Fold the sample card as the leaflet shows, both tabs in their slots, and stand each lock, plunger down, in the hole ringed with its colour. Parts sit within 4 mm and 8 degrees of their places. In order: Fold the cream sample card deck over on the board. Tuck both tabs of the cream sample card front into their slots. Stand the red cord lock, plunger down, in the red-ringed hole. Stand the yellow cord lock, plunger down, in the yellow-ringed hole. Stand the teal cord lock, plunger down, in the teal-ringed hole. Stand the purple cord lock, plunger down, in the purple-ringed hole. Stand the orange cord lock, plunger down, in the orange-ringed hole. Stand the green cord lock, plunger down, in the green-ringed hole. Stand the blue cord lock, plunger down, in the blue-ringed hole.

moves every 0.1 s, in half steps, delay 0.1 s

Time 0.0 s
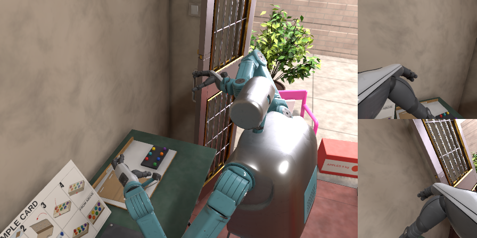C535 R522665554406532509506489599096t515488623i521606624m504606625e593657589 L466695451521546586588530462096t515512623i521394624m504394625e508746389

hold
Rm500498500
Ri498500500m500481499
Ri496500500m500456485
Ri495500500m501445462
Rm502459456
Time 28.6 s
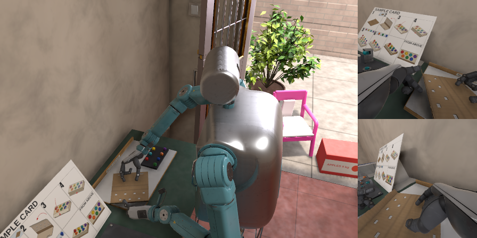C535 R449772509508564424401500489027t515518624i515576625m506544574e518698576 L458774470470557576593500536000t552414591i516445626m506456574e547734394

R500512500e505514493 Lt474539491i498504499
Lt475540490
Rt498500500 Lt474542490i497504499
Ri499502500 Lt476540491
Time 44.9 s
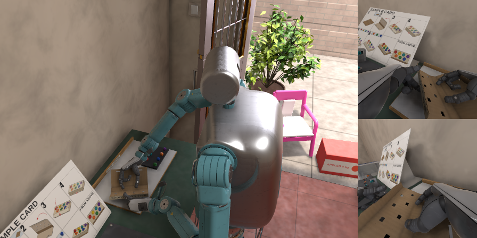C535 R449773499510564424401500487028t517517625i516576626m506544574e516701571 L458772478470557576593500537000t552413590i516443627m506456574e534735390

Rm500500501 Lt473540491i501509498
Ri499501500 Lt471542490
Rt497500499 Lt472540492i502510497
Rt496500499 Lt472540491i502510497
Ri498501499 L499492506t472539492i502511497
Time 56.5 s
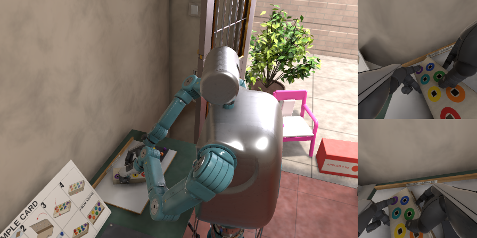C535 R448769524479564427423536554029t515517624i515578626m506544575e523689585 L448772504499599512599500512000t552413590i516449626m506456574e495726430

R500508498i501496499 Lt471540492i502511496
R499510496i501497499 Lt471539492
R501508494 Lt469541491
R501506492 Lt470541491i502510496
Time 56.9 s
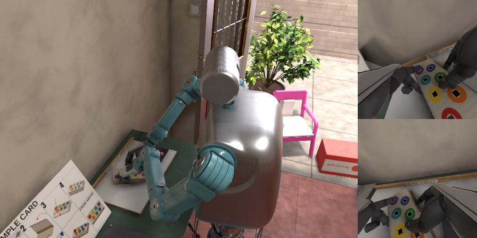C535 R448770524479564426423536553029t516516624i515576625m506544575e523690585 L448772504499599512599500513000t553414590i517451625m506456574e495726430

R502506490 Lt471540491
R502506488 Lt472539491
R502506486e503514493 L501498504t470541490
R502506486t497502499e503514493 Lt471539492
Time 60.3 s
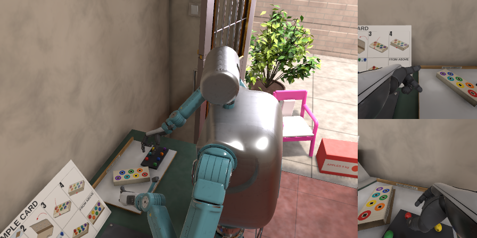C535 R467764550478577440406500535021t515522624i516572625m506543574e553686598 L459754464501575567600500498000t552413590i516444627m506456574e512721367

L504498487t479541490
Lt480541489
Lt478543489
Lt479541490
Lt479541490
Lt478543489
Lt479541490
Lt480541489
R499510494t500504500i500497500 Lt478543489
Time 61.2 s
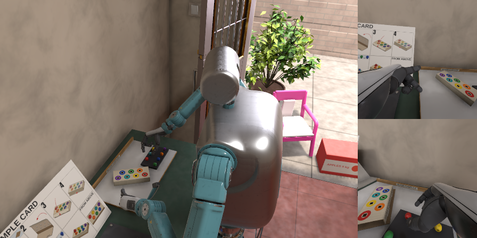C535 R467764550478577440406500535021t515522624i516572625m506544574e553686598 L460754462502571571600500497000t552413590i516444626m506456574e514717361

R494526485 Lt478543489
R493534479t500504500i500497500 Lt479542489
R493530481t500503500i500497500 Lt479541490
R496520488t500503500i500497500e489514492 Lt479542489
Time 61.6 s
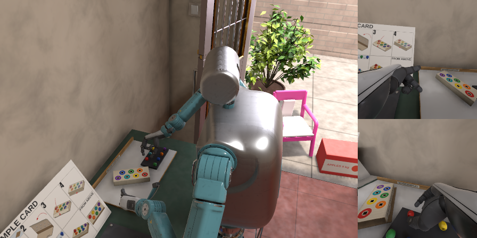C535 R466768547478577440406500535016t515525624i516569625m506543574e551691596 L460754462502571570600500497000t552413590i516444626m506456574e514717361

R497510492t499503500i499497500 Lt479542490
Rt499503500i499497500 Lt479542489
R500502500t500503500i500497500 Lt479541490
Rt500504500i500496500 Lt478543489
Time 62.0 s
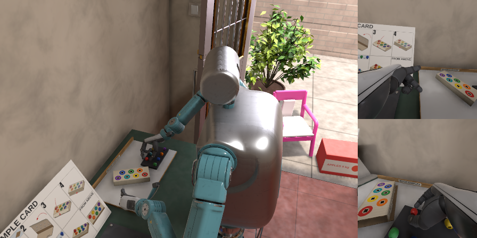C535 R466771545478577440406500535011t515528624i515566625m506543574e550693595 L460754462502571571600500497000t552413590i516444626m506456574e514717361

Ri500496500 Lt479542490
Rt499504500i500496500 Lt480541490
Rt499504500i500496500 Lt478543489
R500500500t499504500i501496500 Lt478543489
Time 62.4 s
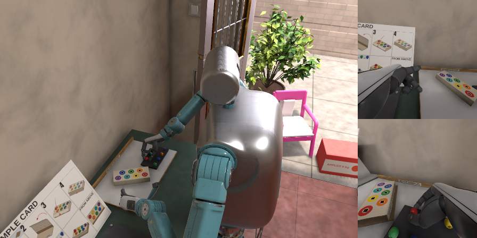C535 R466771545478577440406500535006t516531624i515561625m506543574e550693595 L460754462502571571600500497000t552413590i516444626m506456574e514717361

R500498500t499505500i501495500 Lt479542489
R500484498500502500500t499502499i500498499 Lt480541490
R499466494500506498500t500506498i501494498m500500498 Lt478543488
R499452480499516494500t501507498m500500497 Lt479542490
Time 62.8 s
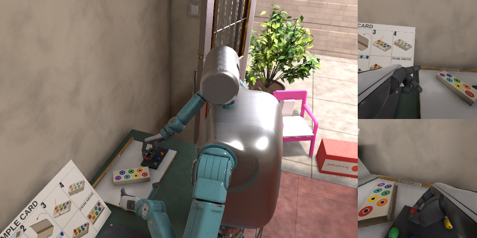C535 R466770545477577440406500535004t515533625i516559626m506544574e550692595 L460754462502571571600500497000t552413590i516444626m506456574e514717361

R500448460498532490500t501506498i501495498m500500497 Lt479542489
R502460445498548484500m500500497 Lt478543489
R505482439499558478500t501506498i501494498m500500497e443526474 Lt479542490
R504496435499564478500t501507498i501492498m500500497e422544455 Lt479542490
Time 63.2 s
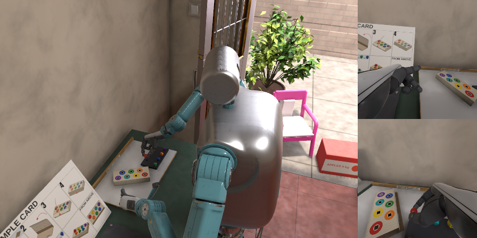C535 R465760538470578445417507555003t516534624i516559625m506544571e546688596 L460754462502571571600500497000t552413590i516444626m506456574e514717361

R501500431499566478500t500508498i501491498m500500497 Lt480541490
R501502431499566478500t500510497i501490497m500500497 Lt478543489
R500504435501564478500t501511497i502489496m500500497 Lt478543489
R502508445501554482500m500500497e447568409 Lt479542490
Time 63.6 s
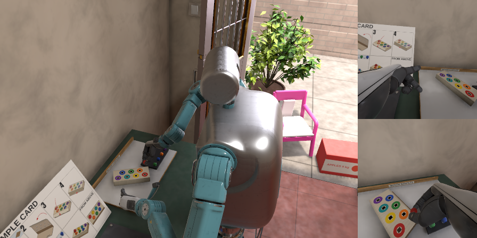C535 R466760525461583460453519586002t516534624i516558625m507544567e530699584 L460754462502571570600500497000t552413590i516444626m506456574e514717361

R501512455500540486500m500500497 Lt479542490
R501512469499526492500 Lt478544488
R497508482499514496500t501509497i501492497m500501498 Lt479542490
R498504490t500505498i500495498 Lt479542490
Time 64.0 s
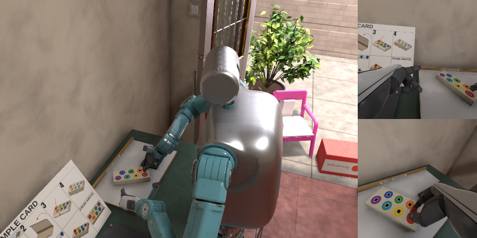C535 R466762516460587473483522596002t516534624i517558625m507544564e521709569 L460754462502571570600500497000t552413590i516444626m506456574e514717361

R499502496500502500500t500504499i500496499m500500501 Lt478543489
Lt479542490
R500500500m500500502 Lt480542489
Rm500500502 Lt478543489
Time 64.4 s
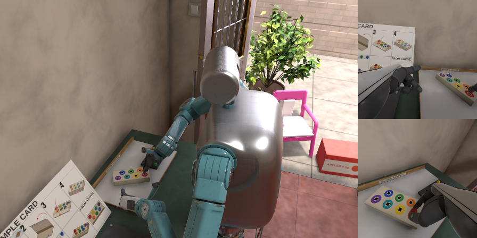C535 R466762515460588474486522596003t516534624i516559625m507544564e521710567 L460754462502571571600500497000t552413590i516444626m506456574e514717361

Lt478544489
Lt478543489
Lt479542490
Lt479542489
R500504500 Lt478544489
R500512502 Lt479542490
R500516502 Lt479542490
R498514502 Lt478543489
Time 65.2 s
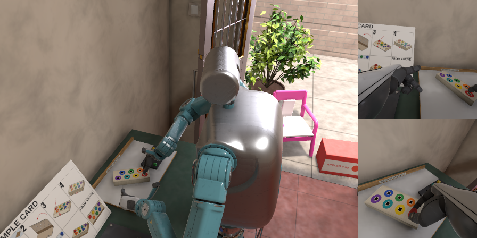C535 R466763515459588474486522596003t516534624i516559625m507544566e521711567 L460754462502571571600500497000t552413590i516444626m506456574e514717361

R498508500 Lt479542490
R496504501 Lt479542489
R496502503 Lt478543489
R494500503 Lt478544488
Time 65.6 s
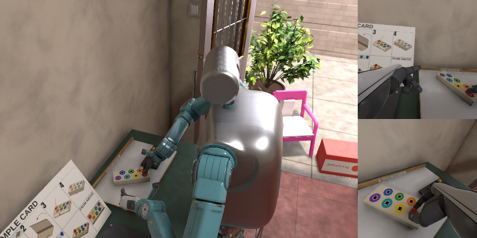C535 R466765515460588474486522596003t516534624i516559625m507544566e521711566 L460754462502571571600500497000t552413590i516444626m506456574e514717361

R498502502505500507500 Lt479542489
R504502497513500520500e512520488 Lt479542490
R509504495518500528500e523534478 Lt479542489
R509506493519500529500t501505499e529538475 Lt479542490
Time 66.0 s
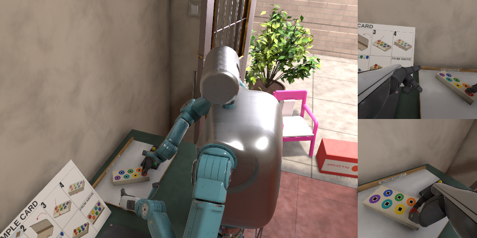C535 R465766516454586477484517597003t516534624i516559625m507544566e522713565 L460754462502571571600500497000t552413590i516444626m506456574e514717361

R509508495516500526500e525534478 Lt479542489
R507506495513500520500t501506499i501493498m500500499e521526481 Lt479542490
R505504495508500513500t501505499i501495498e514516486 Lt478543489
R504502497505500507500t501506498i501493498 Lt479542490
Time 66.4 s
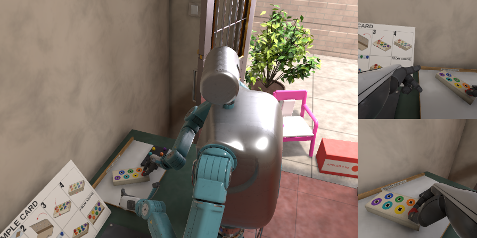C535 R466767515439578487483502598003t517534624i516559625m507544566e527720561 L460754462502571571600500497000t552413590i516444626m506456574e514717361

Rt500504499i500496499 Lt480542490
R500500500500500500500m500500501 Lt478544489
Lt478544488
Lt479542489
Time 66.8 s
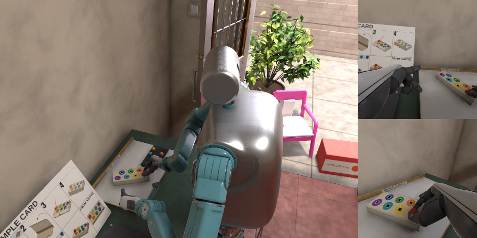C535 R467767515436576489483500598003t517534624i516559625m507544565e528721560 L460754462502571571600500497000t552413590i516444626m506456574e514717361

Lt480542490
Rt500502499i500498499 Lt478544488
Rt500500499i500499500e508506499 Lt479542490
Rt500499500i500501500 Lt479542489
Rt500498500i500502500 Lt478543489
Rt500498500i499503500 Lt479542490
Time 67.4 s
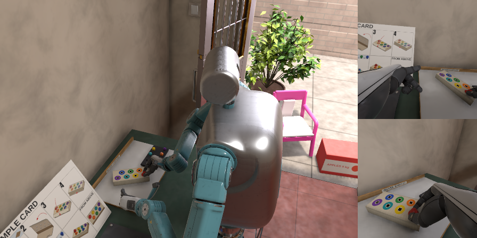C535 R467767515437577489482500598004t517532624i516559626m507544566e529721560 L460754462502571571600500497000t552413590i516445626m506456574e514717361

Rt500497500i499503500e510506498 Lt479542490
R500498500t499492500i499510500m500500502 Lt480542490
R500496500t499491500i500514500e514510496 Lt478544489
R498486502i500513500e516510500 Lt478543489
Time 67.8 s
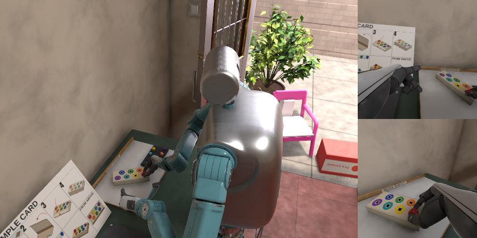C535 R467767515437577489483500598010t516529624i515563625m507544566e530722559 L460754462502571571600500497000t552413590i516445626m506456574e514717361

R501470506500498500500i500504500m500500502e517506505 Lt479542490
R504464528500486500500i500499500m499500506e536496535 Lt480542490
R508472562500468500500i500497500e567478583 Lt478544488
R511484595500452500500m500499504 Lt479542490
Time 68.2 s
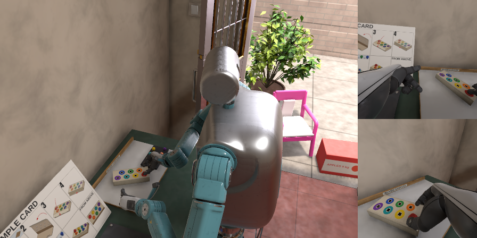C535 R467761517437577486479500598022t515522624i515573625m507544570e535723562 L460754462502571571600500497000t552413590i516445626m506456574e514717361

R514494617500438502500m500500502 Lt479542490
R513498623498434502500m500500501 Lt478543489
R515502621498434500500 Lt479542490
R514504619500436498500 Lt480542489
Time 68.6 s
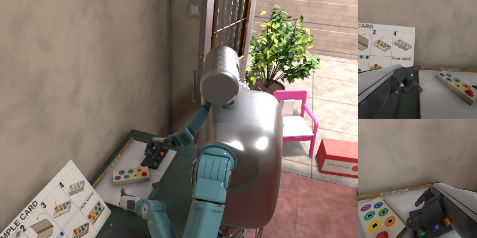C535 R470760539448577463441499581021t515522624i515572625m506544574e554704590 L460754462502571571600500497000t552413590i516445626m506456574e514717361

R514508619500436498500 Lt478544489
R513512611498442500500 Lt478544489
R511518587498456500500 Lt478544489
R507520560500472500500 Lt479542490
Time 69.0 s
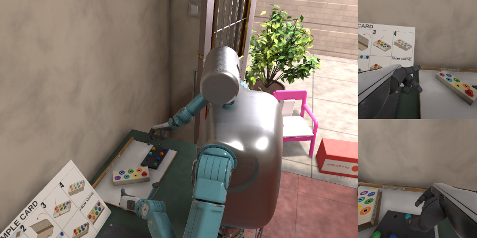C535 R473761562470577444412500547021t515522624i515572625m506544574e565685599 L460754462502571571600500497000t552413590i516445626m506456574e514717361

R502514528500486500500 Lt480542489
Lt478544489
Lt479542490
Lt479542490
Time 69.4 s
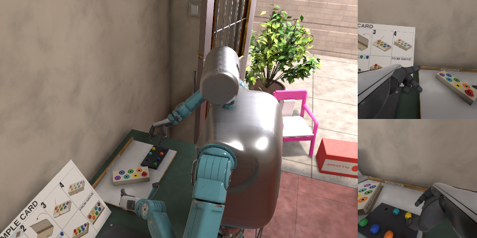C535 R475764569477577440406500535021t515522624i515572625m506544574e563684600 L460754462502571571600500497000t552413590i516445626m506456574e514717361

Lt478544489
Lt479542490
Lt480542489
Lt478544489
R500504498t500504500i500496500 Lt478544488
R496520488t500505500i500495500 Lt479542489
R493532479i500495500 Lt479542490
R493532479t500504500i500495500 Lt479542489
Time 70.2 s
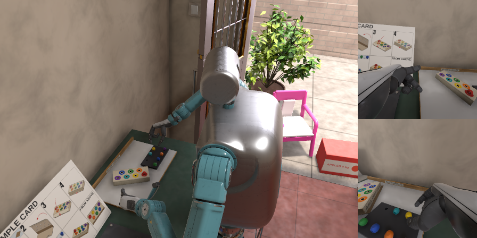C535 R474766568477577440406500535017t516524624i515569625m506544574e563685599 L460754462502571571600500497000t552413590i516445626m506456574e514717361

R494524485t500504500i500495500 Lt479542490
R497514492i500495500 Lt479543489
R497506496t499504500i500495500 Lt479542490
Rt499504500i500495500 Lt478544489
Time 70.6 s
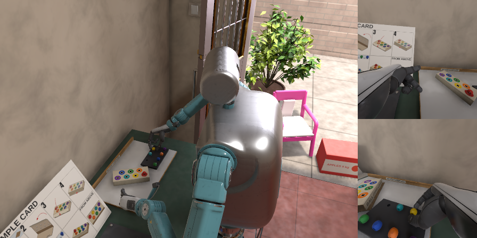C535 R473771565477577440406500535010t516529624i516564626m506544574e561690597 L460754462502571571600500497000t552413590i516445626m506456574e514717361

Rt499504500i500494500 Lt479542490
Rt499505500i500494500 Lt480542490
Rt499505500i500499500 Lt478544489
Rt500504499i501496499 Lt478544488
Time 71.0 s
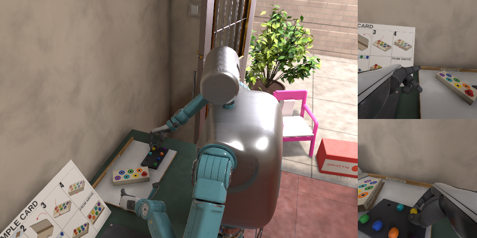C535 R473771565477577440406500535005t516531625i516559626m506544574e561690597 L460754462502571571600500497000t552413590i516445626m506456574e514717361

Rt500508497i502491496m500500498 Lt479542489
R500500500t500512496i502486495m500500497 Lt480542490
R500490498t500509497i502490496m500500497 Lt478544488
R497472492500504498500t500505498i501494498m500500497 Lt479542490
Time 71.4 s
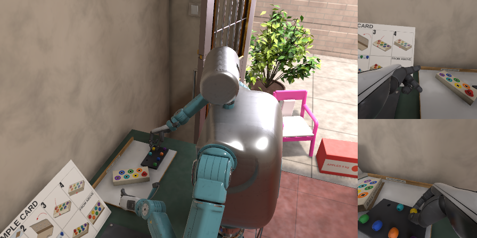C535 R473771565477577440406500535003t516533624i516557625m506544573e561690597 L460754462502571571600500497000t552413590i516445626m506456574e514717361

R493454479499512496500m500500497 Lt479543489
R482446452499526492500i500495499m500500497e479460511 Lt478544489
R474452423498540486500t501507498i501494498m500500497e460480502 Lt479542490
R468472400499554482500i501492498m500500497e433520486 Lt479542490
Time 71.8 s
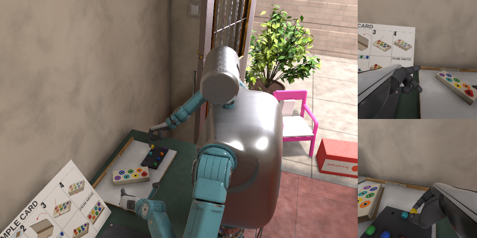C535 R471763560474577442410503544003t516532624i516557626m506544569e560684600 L460754462502571571600500497000t552413590i516445626m506456574e514717361

R466494386499564478500t501508498i502491497m500500497e401558463 Lt480542490
R464502382498568476500t500510498i501490497m500500497e377578436 Lt478544489
R461504381498568476500t501511497i502489496m500500497e364582406 Lt478544489
R462506382501566478500t501512497m500501498e366578379 Lt479542490
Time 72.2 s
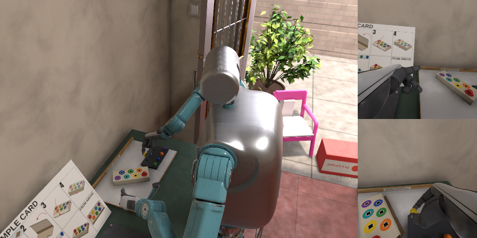C535 R463760538463581454439516577003t516533624i516557626m506544565e541693592 L460754462502571570600500497000t552413590i516445626m506456574e514717361

R465506392501560480500i502488496m500501498e385566370 Lt480542490
R475510419500544484500e423546393 Lt478544488
R484512450500528490500e456526428 Lt479542490
R492508475501514496500 Lt479542490
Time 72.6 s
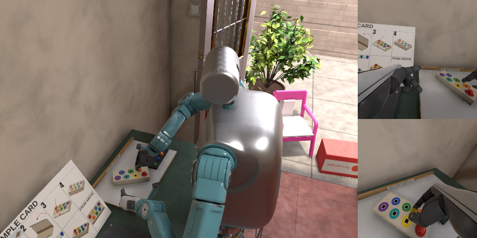C535 R456761517460587470478522595003t516533624i516557626m506545563e518706568 L460754462502571570600500497000t552413590i516445626m506456574e514717361

R496504486500508498500t500508498i501491497 Lt478544489
R497502494t500505499i501494498 Lt479542490
Rt500504499i501495498m500499501 Lt480542489
Rm500499502 Lt478544489
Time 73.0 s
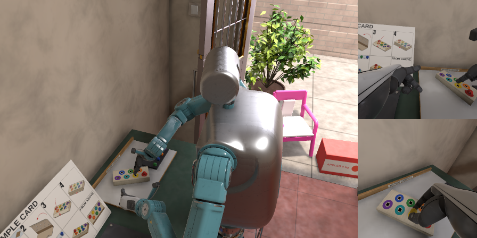C535 R455762513460588473486523596004t516533624i516557626m506545563e515708563 L460754462502571571600500497000t552413590i516445626m506456574e514717361

Rt501505498m500499503 Lt478544489i495503499
Lt478544489
Lt479542490
Lt479542489i496504498
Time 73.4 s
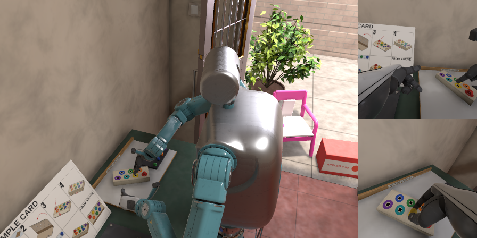C535 R455762513460588473485523596003t516532624i516557625m506544565e515708563 L460754462502571571600500497000t552413590i515443627m506456574e514717361

Lt478544489i496505498
R500504500 Lt479542490
R500510500 Lt479542490
R500516502 Lt478544489
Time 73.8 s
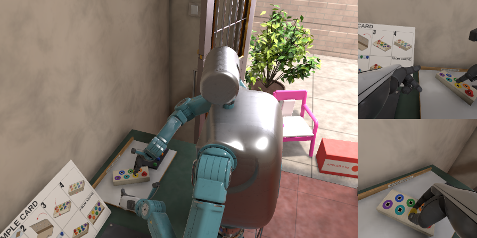C535 R455763513460588473485523596003t516532624i516557625m506544566e515708563 L460754462502571571600500497000t552413590i516443627m506456574e514717361

R500514502 Lt479542490
R498510502 Lt480542489
R496506503 Lt478544489
R494502503 Lt478544488
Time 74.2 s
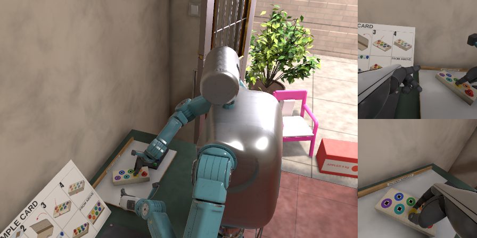C535 R455766514460588473485523596003t516532624i516557625m506544566e515709562 L460754462502571571600500497000t552413590i516443627m506456574e514717361

R494500503 Lt479542489
R496500501503500504500 Lt479542490
R502502498510500515500e511516490 Lt479542489
R507504495518500526500e522532482 Lt479542490
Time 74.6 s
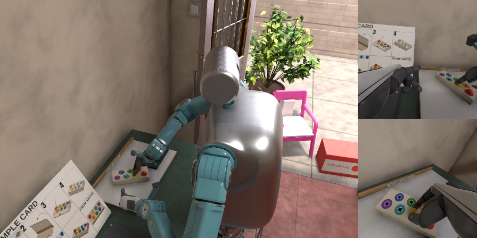C535 R454766514458587475485521597003t517532624i516557625m506544566e515709562 L460754462502571571600500497000t552413590i516443627m506456574e514717361

R511506494519500529500t500506499i501494498e527538480 Lt479542489
R509506495518500528500t500507499i501492498m500500499e527536480 Lt479542490
R507506495516500524500t500506499i501494498e521528481 Lt478544489
R507506495511500517500e516520485 Lt479542490
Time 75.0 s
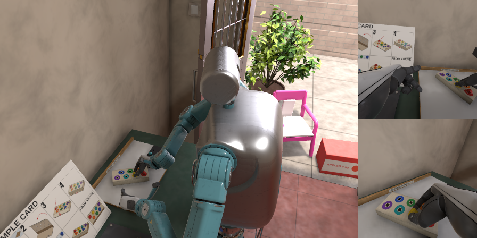C535 R455766513441580486482504598003t516532624i516557626m506544565e520716558 L460754462502571571600500497000t552413590i516443627m506456574e514717361

Ri500495498 Lt480542490
R502502500500500502500i501494498m500500501 Lt478544489
Rt499505499i500495499 Lt478544488
R500502500500500500500 Lt479542489
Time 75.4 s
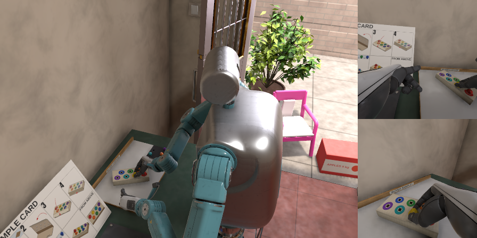C535 R456767513437577488482500598003t517532624i516557625m506544565e522719556 L460754462502571571600500497000t552413590i516443627m506456574e514717361

Ri501494498 Lt480542490
Rt500507498i501493498 Lt478544488
Rt500505499i501495499 Lt479542490
R500500500t500501500i500499500e506506497 Lt479543489
Rt500499500i500501500e510508496 Lt478544489
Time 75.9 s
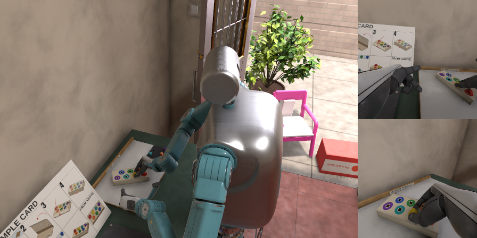C535 R456767513437576488482500598003t516532624i516557626m506544566e522719556 L460754462502571571600500497000t552413590i516443626m506456574e514717361

Rt500498500i500502500 Lt479542490
Rt500498500 Lt479542490
Rt500497500i499503500 Lt480542490
Rt500493500i499510500m500500502e510510496 Lt478544489
